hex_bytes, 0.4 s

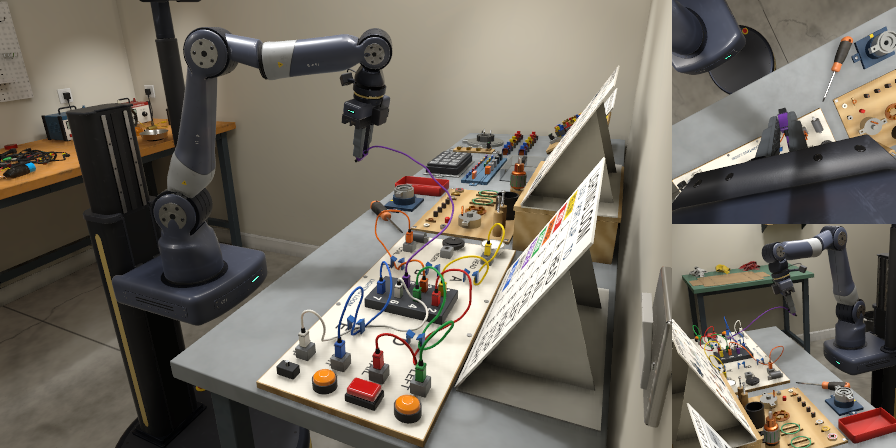R 41 262 1093, -15 97 21, 63 -7 77, 14. Base. Camera 511, -2 37 93, 100 6 0

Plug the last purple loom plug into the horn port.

3989556868254AA72FFFF800800800
